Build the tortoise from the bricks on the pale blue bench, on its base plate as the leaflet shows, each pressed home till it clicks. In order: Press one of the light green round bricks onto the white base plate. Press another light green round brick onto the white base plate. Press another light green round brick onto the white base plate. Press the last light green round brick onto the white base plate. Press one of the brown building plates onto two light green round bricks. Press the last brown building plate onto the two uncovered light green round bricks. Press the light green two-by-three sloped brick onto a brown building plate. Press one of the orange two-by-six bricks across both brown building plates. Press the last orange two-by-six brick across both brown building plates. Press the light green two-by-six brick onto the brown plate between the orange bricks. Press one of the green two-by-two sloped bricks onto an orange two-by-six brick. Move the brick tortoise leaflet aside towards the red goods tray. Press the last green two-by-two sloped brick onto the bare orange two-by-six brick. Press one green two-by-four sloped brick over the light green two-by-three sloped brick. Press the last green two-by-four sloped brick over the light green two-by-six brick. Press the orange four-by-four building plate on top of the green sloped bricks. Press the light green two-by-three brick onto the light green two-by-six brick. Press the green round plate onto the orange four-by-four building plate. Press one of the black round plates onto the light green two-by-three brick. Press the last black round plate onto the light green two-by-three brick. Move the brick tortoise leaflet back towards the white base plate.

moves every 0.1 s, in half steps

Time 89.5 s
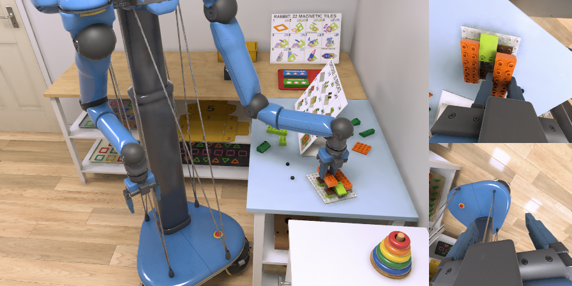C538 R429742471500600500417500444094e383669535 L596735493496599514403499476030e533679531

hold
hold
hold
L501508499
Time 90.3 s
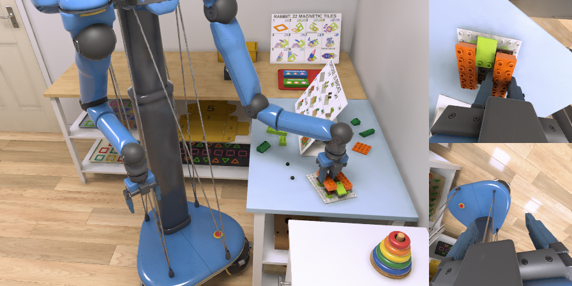C538 R429742471500600500417500444094e383669535 L596740492496599514403500476030e534679530

L501516501
L501514501
L500512500
L500522500501498501500
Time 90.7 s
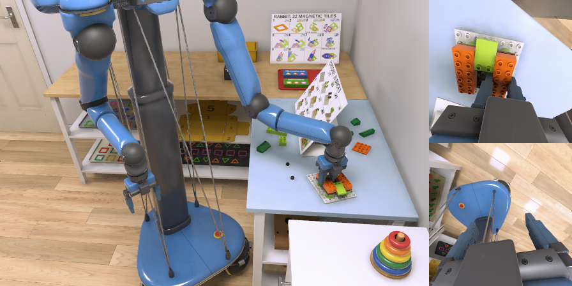C538 R429742471500600500417500444094e383669535 L597742492496599514403500476030e534679530

L499532501
L499534501
L499530501
L499530501500500503500
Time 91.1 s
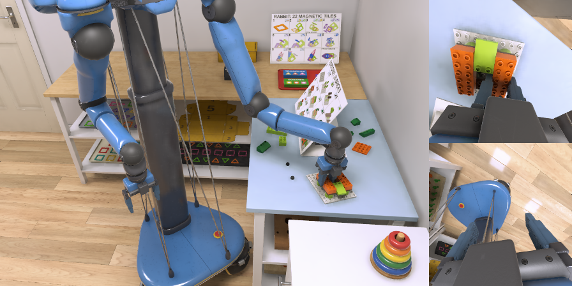C538 R429742472501600500417500444094e383669535 L597743492496599514403500476030e535678530

hold
hold
L499516501
L499502501500500500510
L499500501500500500509
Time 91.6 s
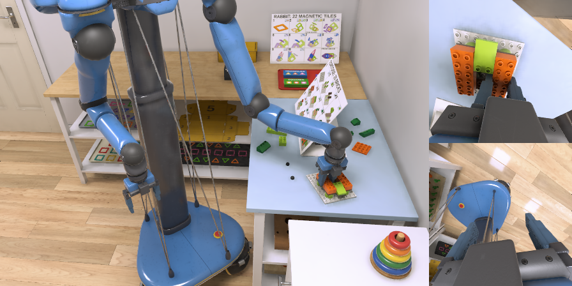C538 R429742471500600500417500444094e383669535 L597743492496599514403500476030e534679530

hold
hold
hold
L500500500
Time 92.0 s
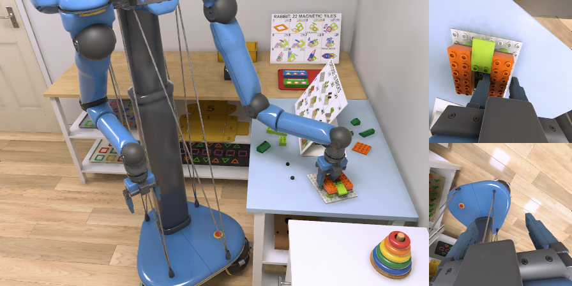C538 R429742471500600500417500444094e383669535 L596743492496599514403500476039e534679530

R500500500 L500496500
L499472504499498499500
L491450516497496500511
L475448545497492500500
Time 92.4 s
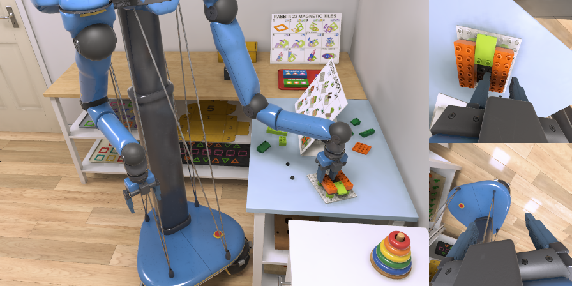C538 R429742471500600500417500444094e383669535 L596738494496599513403500475039e532680532

L459458574500486500500
L451468588500482500500
L452476592497482500500
L457482596497480500500
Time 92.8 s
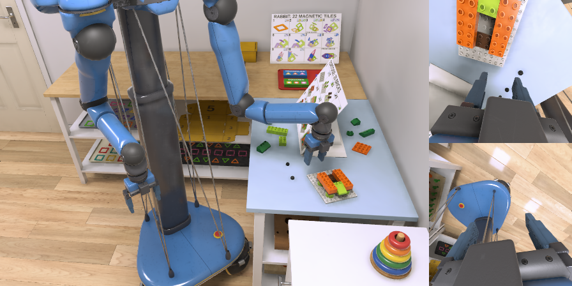C538 R429742471500600500417500444094e383669535 L586730511496599511407500463050e520685543

L463488599499480499500
L470496603499478499500
L480504607499478499500
L488510607499478499500
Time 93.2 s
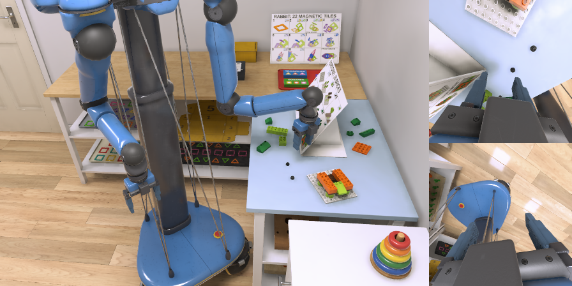C538 R429742471500600500417500444094e383669535 L580728533495600507414500449050e508687550

L495514605499476499500
L498516605499476499500
L497518606499476499500
L498518608500476497500
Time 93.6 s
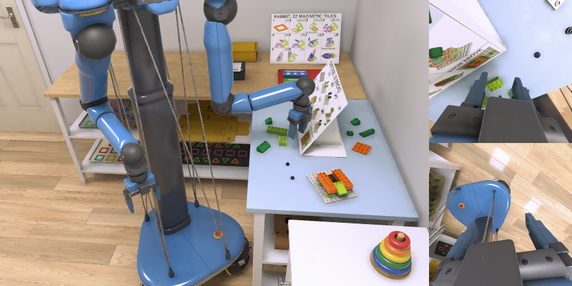C538 R429742471500600500417500444094e383669535 L579732556495600504424499435050e503687551

L498516608500476497500
L500516606500478497500
L500516606500478500500
L501516608501476499500
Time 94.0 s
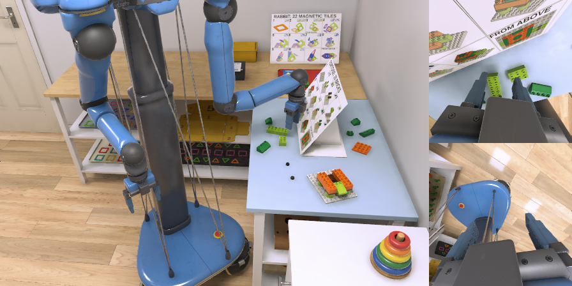C538 R429742471500600500417500444094e383669535 L579735579496600502437499422050e507687552

L500516609500476497500
L498516608500476497500
L500516606500476497500
L500516603500478497500
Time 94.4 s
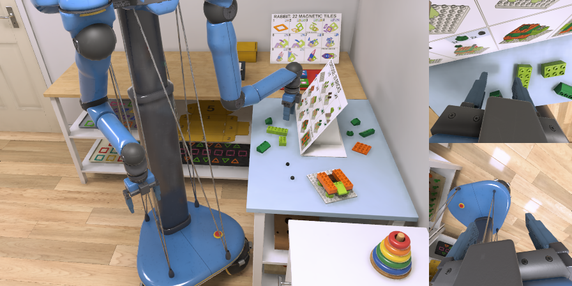C538 R429742471500600500417500444094e383669535 L579739602498600500452499412050e514686558

L498514596500480497500
L499512581501482499500
L499508562501486499500
L500504535
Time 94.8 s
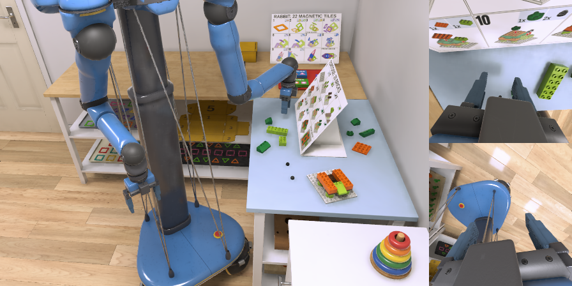C538 R429742471500600500417500444094e383669535 L579741620500600500464499407050e520684566

hold
hold
hold
hold
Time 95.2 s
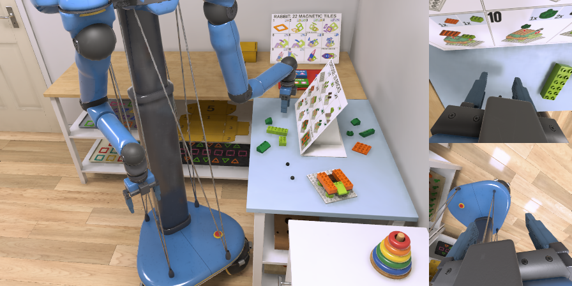C538 R429742471500600500417500444094e383669535 L579741621500600500464500407050e521684567

B500499500
B503492500
B508478500
B513464500
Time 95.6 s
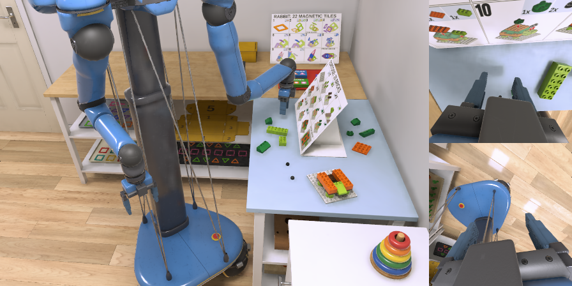C538 R426742467500600499417499444094e381669532 L576743617499600499464499407050e518684563

B516454500
B518449499
B518449499
B516456500
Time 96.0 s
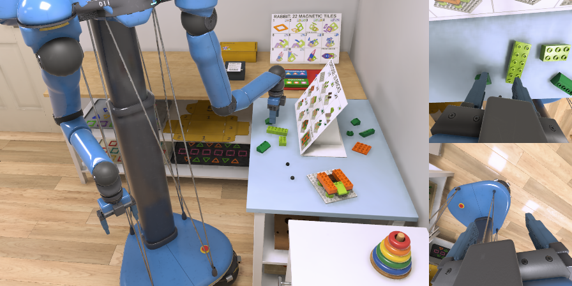C538 R411743447500600500417501444094e367669514 L561741596500600500464500407050e504684545

B512468500
B506483500
hold
hold
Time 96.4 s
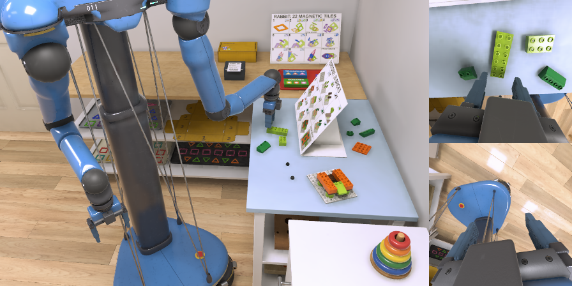C538 R407742441500600500417500444094e361669506 L557741591500600500464500407050e498684537

hold
hold
hold
hold
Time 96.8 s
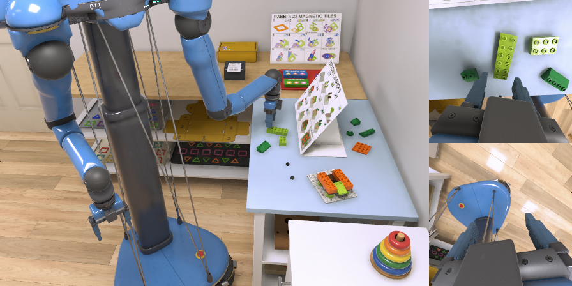C538 R407742442500600500417500444094e362669506 L557741592500600500464500407050e499684537

hold
hold
hold
hold
